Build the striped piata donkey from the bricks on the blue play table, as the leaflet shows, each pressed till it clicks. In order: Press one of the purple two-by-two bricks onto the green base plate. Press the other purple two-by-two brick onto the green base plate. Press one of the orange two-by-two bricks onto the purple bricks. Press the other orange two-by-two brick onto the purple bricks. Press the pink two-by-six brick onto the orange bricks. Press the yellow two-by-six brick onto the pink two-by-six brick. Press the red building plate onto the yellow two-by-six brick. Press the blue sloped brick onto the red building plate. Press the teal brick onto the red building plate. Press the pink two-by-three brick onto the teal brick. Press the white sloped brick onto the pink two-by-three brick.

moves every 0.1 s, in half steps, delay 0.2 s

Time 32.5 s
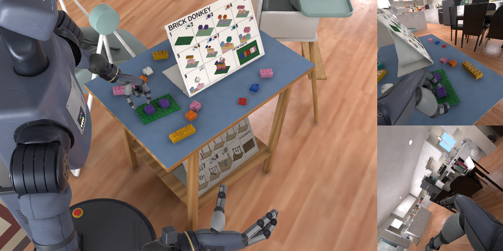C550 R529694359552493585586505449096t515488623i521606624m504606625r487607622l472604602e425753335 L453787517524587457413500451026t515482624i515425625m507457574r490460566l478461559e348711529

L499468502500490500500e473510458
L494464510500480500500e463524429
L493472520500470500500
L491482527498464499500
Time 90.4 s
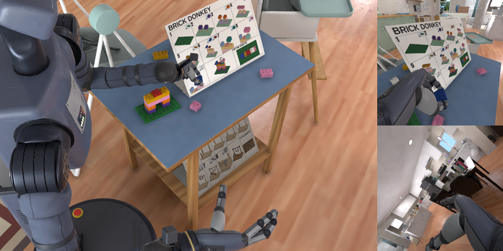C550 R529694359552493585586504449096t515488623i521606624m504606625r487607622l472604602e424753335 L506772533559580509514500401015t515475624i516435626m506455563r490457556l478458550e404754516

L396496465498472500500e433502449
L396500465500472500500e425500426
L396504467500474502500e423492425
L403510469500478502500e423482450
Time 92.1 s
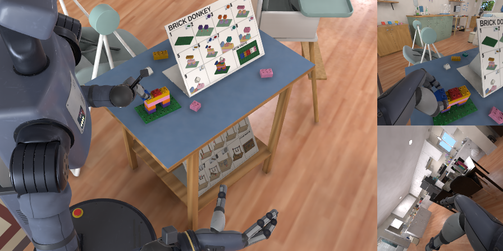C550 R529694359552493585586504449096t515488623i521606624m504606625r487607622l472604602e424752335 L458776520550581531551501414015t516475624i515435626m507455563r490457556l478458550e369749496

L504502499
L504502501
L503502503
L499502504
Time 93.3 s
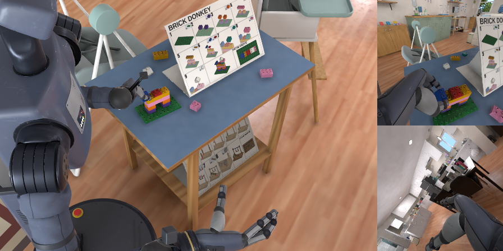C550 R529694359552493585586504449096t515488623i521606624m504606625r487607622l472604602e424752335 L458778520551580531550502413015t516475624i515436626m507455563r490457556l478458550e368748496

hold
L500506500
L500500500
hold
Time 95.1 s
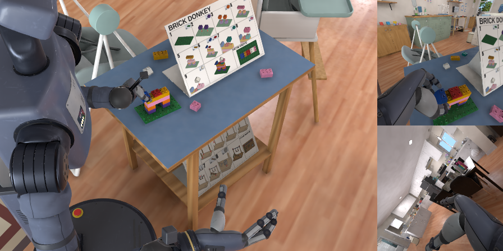C550 R529694359552493585586505449096t515488623i521606624m504606625r487607622l472604602e424752335 L458776520551581531550502413027t515482624i515425626m507456569r490459560l478460555e368749496

L514484594500524498500r500500502e475458581
L515494606501528496500l500500501e463440588
L515500608502532491500r500501501e457426583
L515504608503534489500r500501501e457418575
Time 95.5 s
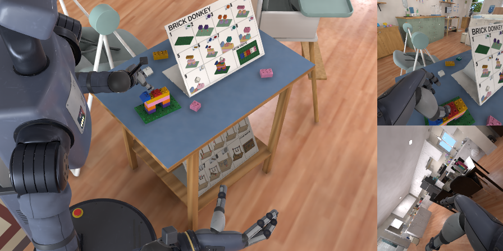C550 R529694359552493585586504449096t515488623i521606624m504606625r487607622l472604602e424752335 L460770533554581524540501408036t515488624i515418625m507457574r490459565l479461559e366744508

L515508606503534489500e466418569
L514510604501534489500e477422564
L514512604500536492500e492422566
L516514603499536496500e509430566
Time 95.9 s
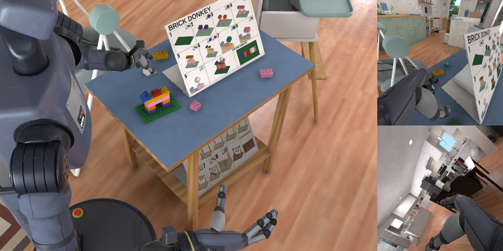C550 R529694359552493585586504449096t515488623i521606624m504606625r487607622l472604602e424753335 L465771555564576511516501401036t515489624i515418625m507457574r490460566l479461559e358727525

L518514603501536504500e524444562
L518514601502536510500e537450563
L517514597503534514500e551442571
L518514593504530517500e569432577
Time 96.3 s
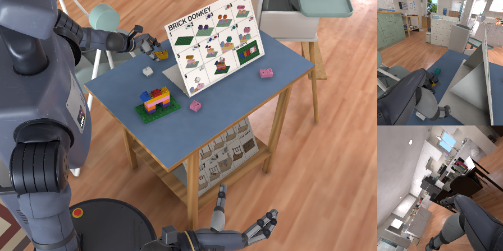C550 R529694359552493585586504449096t515488623i521606624m504606625r487607622l472604602e424752335 L469774576566575493489500401036t515489624i515418625m507457574r490460566l479461559e360713539

L519516590505530521500e588418578
L521518588507530521500e610410575
L516514564506520515500
L510508532504510507500
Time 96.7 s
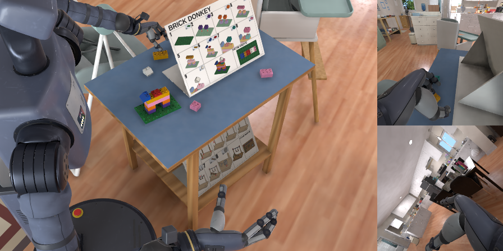C550 R529694359552493585586504449096t515488623i521606624m504606625r487607622l472604602e424753335 L473777595553582480465500406036t515489624i515418625m507457574r490460566l479461559e374698556

L502502516503504503500
L502500516502502501500
L504502517502502501500
L506504517500504502500
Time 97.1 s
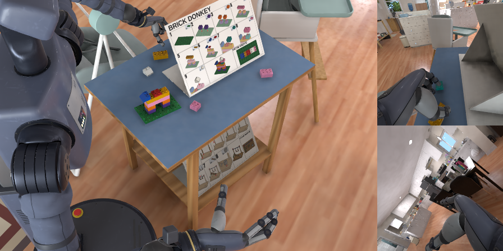C550 R529694359552493585586505449096t515488623i521606624m504606625r487607622l472604602e425753335 L475780605545587478455501411036t515489624i515418625m507457574r490460566l479461559e389688563

L503506512501504504500
L502506508499504504500
L502506510499506502500e530494503
L503504514500506502500
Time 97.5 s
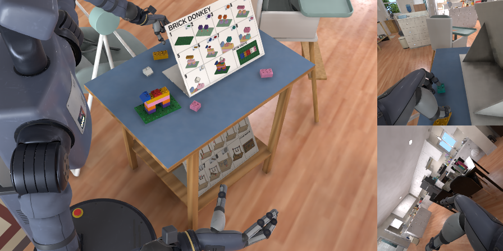C550 R529694359552493585586504449096t515488623i521606624m504606625r487607622l472604602e425753335 L476781608543587478453501412036t515489624i515418625m507457574r490460566l479461559e395686564

L504500517502504501500
L503502518
L502502516500504502500
L505504511501506504500
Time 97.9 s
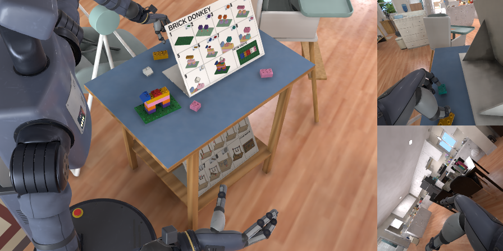C550 R529694359552493585586504449096t515488623i521606624m504606625r487607622l472604602e424753335 L477781611541588476450500414036t515489624i515418625m507457574r490460566l479461559e400685565

L506508517503506503500
L508512523503506503500
L510516524500506502500
L512516524500506502500
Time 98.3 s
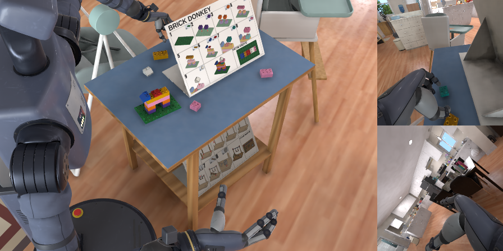C550 R529694359552493585586505449096t515488623i521606624m504606625r487607622l472604602e424753335 L478782614539589476447501416036t515489624i515418625m507457574r490460566l479461559e402688565

L512516524501508504500
L513514526503508503500
L513522519502508501500
L515534511502506501500
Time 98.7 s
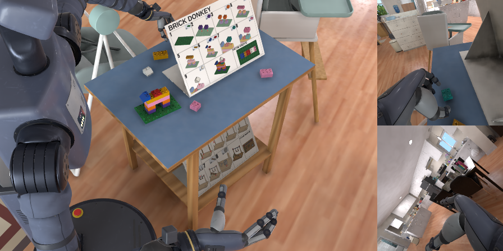C550 R529694359552493585586504449096t515488623i521606624m504606625r487607622l472604602e424753335 L480786620535590475442500418036t515489624i515418625m507457574r490460566l479461559e406697564

L514528505
L506512500500502500500
hold
hold
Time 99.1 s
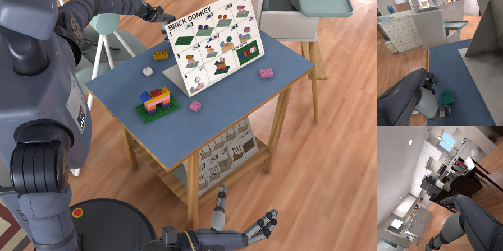C550 R529694359552493585586504449096t515488623i521606624m504606625r487607622l472604602e424753335 L483791622533591474439500421036t515489624i515418625m507457574r490460566l479461559e413707561

L504510499t499498500i500502500
L508520498t499495500i500505500
L509524496i500505500
L509522494t500495500i500505500
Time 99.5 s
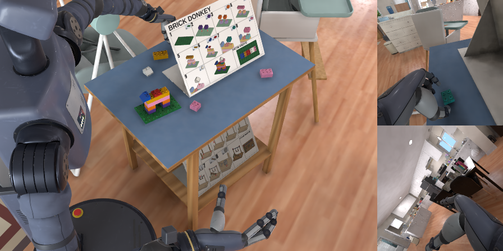C550 R529694359552493585586504449096t515488623i521606624m504606625r487607622l472604602e424753335 L483792622533591474438500421036t515488624i515418625m507457574r490460566l479461559e414708560

L507518494i500505500
L505514495t500497500i500505500
Lt500497500i500505500
L502502500t500497500i500505500
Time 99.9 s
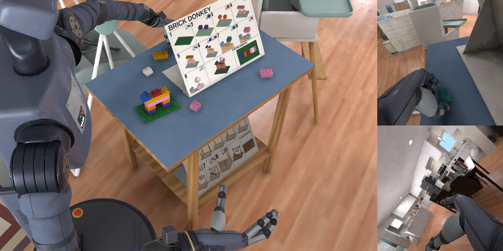C550 R529694359552493585586504449096t515488623i521606624m504606625r487607622l472604602e424753335 L485797621533591474438500422027t515483624i515425625m507457574r490460566l479461559e418713558

Lt500496500i500505500
Li500505500
Lt500496500i500505500
Li500505500
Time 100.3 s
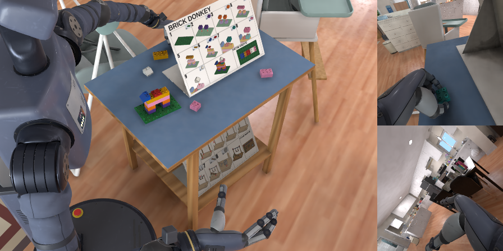C550 R529694359552493585586504449096t515488623i521606624m504606625r487607622l472604602e424753335 L485798621533591474438500421021t515479624i515430625m507457574r490460566l479461559e419714557

Lt500501500i500501500
Lt501488498i502512497m500500499r500500499l500500499
L500496500t502475493i504524491m500500497r500500497l501500497
L498480499502498500500t504465487i506532485
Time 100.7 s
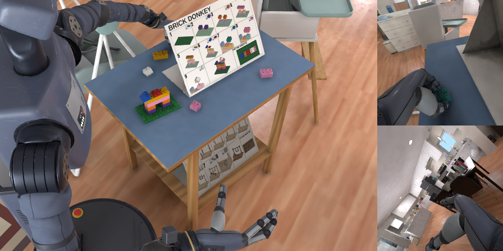C550 R529694359552493585586504449096t515488623i521606624m504606625r487607622l472604602e424753335 L485798621533591474438500421018t515478624i515434626m507457574r490460566l479461559e419714557

L495462495502496500500m500500497r500500497
L485454481500492500500t504466487i506533485m500500497r500500497l501500497
L479454466498486500500m500500497
L475458461500484500500m500500497r500500497
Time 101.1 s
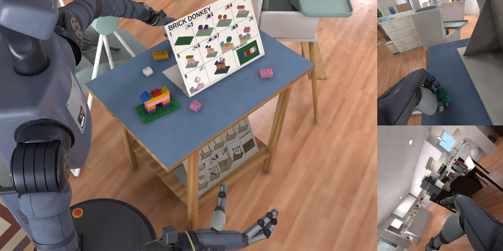C550 R529694359552493585586504449096t515488623i521606624m504606625r487607622l472604602e424753335 L484793620534591475440501420014t515475624i515435625m507457571r490460563l479461557e414708560

L481472468500488500500m500500497r500500497l500500498
L490488478498494500500
L494494485498496499500m500500497r499499498l500499498
L493494487500496500500
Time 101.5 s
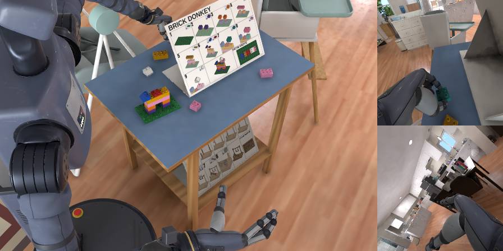C550 R529694359552493585586504449096t515488623i521606624m504606625r487607622l472604602e424753335 L480785613536591479448501414014t515475624i516435625m507457567r491460559l479461553e404691565

L491494488500496500500
L495490487500496500500m500499498r500499499l500499499
L494492485498496500500
L498494484500496498500
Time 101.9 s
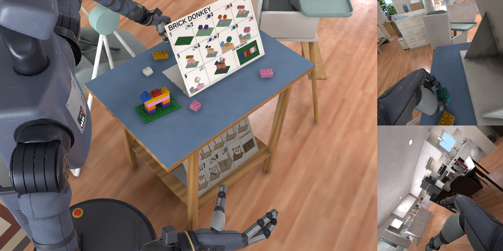C550 R529694359552493585586504449096t515488623i521606624m504606625r487607622l472604602e424753335 L479784611537591480451501413014t515475624i516435625m507457564r490459558l479460552e402687565

L496496485500496498500m500499499r500499499l500499499
L493494487500494500500e479498497
L492490492500494500500e474502496
L492488494502494500500e465512492
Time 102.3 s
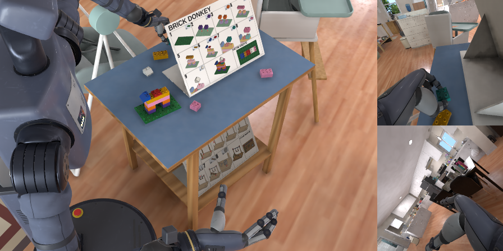C550 R529694359552493585586504449096t515488623i521606624m504606625r487607622l472604602e424753335 L478783607538590481454500411015t515475624i516435625m507455563r490458557l478459551e399686565

L492490492502494500500e460520490
L494492483500496500500e453530485
L487488456499488502500e421560467
L476476424499474502500e388602436
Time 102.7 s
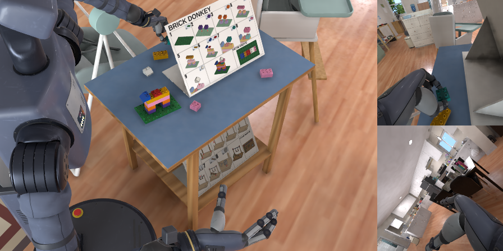C550 R529694359552493585586504449096t515488623i521606624m504606625r487607622l472604602e424752335 L476781606539590483458501409015t515475624i516435625m507455562r490458556l478458551e392688563

L471466404500464500500e395628412
L473468404500462500500e430614415
L482476406500462500500e464584433
L488484406500462500500e487564450
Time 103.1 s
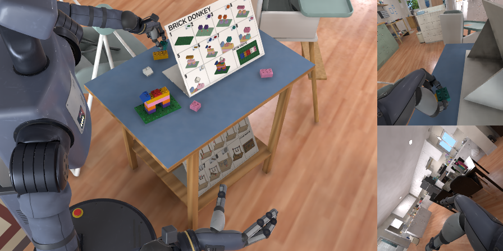C550 R529694359552493585586504449096t515488623i521606624m504606625r487607622l472604602e424753335 L471775590541591491478500403015t515475624i516435625m507455562r490458556l478458551e372707551

L492488403500460500500e502558458
L493490401500460500500e518560464
L498494397500462500500e535564468
L504500396500462500500e549570467
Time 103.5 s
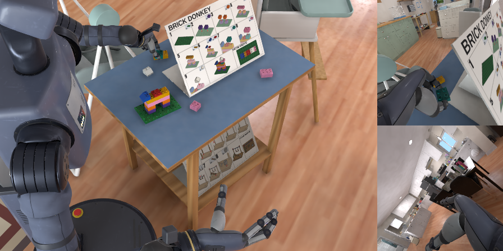C550 R529694359552493585586504449096t515488623i521606624m504606625r487607622l472604602e424752335 L468772570542591503506500400015t515475624i516435625m507455562r490458556l478458551e368723539

L512502394500462500500e566576460
L517504390500462500500e582578450
L523502397500468500500e586570449
L527502412502476500500e575570421
